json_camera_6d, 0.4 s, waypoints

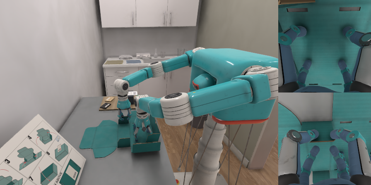R -86 155 930, 7 92 40, 77 20 -61, 34, tips 0 -24 123, 23 0 123, 0 23 123, -23 0 123. L 18 244 846, 2 92 40, -64 32 -70, 85, tips 0 49 123, 49 0 123, 0 -49 123, -50 0 123. Base. Camera 1374, -1 -92 -40
{"right": {"position": [-0.086, 0.155, 0.930], "rotation": [0.636, -0.348, 0.689, 0.768, 0.203, -0.607], "gripper": 0.034, "thumb": [0.000, -0.024, 0.123], "index": [0.023, 0.000, 0.123], "middle": [0.000, 0.023, 0.123], "ring": [-0.023, 0.000, 0.123]}, "left": {"position": [0.018, 0.244, 0.846], "rotation": [0.767, 0.244, -0.593, -0.641, 0.316, -0.699], "gripper": 0.085, "thumb": [0.000, 0.049, 0.123], "index": [0.049, 0.000, 0.123], "middle": [0.000, -0.049, 0.123], "ring": [-0.050, 0.000, 0.123]}, "base": [0.000, 0.000, 0.000]}

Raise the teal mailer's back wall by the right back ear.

{"right": {"position": [-0.083, 0.150, 0.947], "rotation": [0.620, -0.453, 0.641, 0.751, 0.105, -0.652], "gripper": 0.034, "thumb": [0.000, -0.024, 0.123], "index": [0.024, 0.000, 0.123], "middle": [0.000, 0.024, 0.123], "ring": [-0.024, 0.000, 0.123]}, "left": {"position": [0.019, 0.256, 0.851], "rotation": [0.765, 0.243, -0.597, -0.644, 0.315, -0.697], "gripper": 0.085, "thumb": [0.000, 0.050, 0.123], "index": [0.036, 0.000, 0.124], "middle": [0.000, -0.049, 0.124], "ring": [-0.057, 0.000, 0.123]}, "base": [0.000, 0.000, 0.000]}
